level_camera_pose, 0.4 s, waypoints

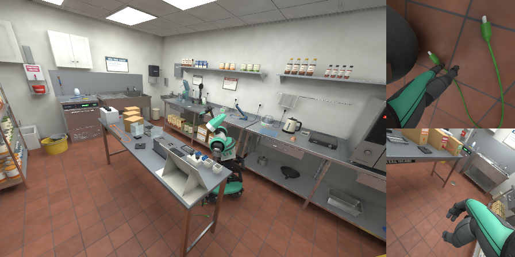R 178 684 2017, -6 99 -13, -91 0 42, 31, tips 15 24 124, 24 70 125, 6 70 125, -10 40 66, -21 39 60. L 208 1597 1336, -82 58 -5, -53 -78 -34, 48, tips 69 -88 86, 34 -145 95, 6 -157 98, -23 -148 93, -49 -123 84. Base. Camera 1679, 4 38 92, 100 -9 0
R545671754494599487409500542031t500500500i500500500m500500500r500500500l500500500 L552899584418558495447422466048t500500500i500500500m500500500r500500500l500500500 B500500500

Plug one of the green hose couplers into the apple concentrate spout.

L555900585419558495447422466048i500499499l500499498
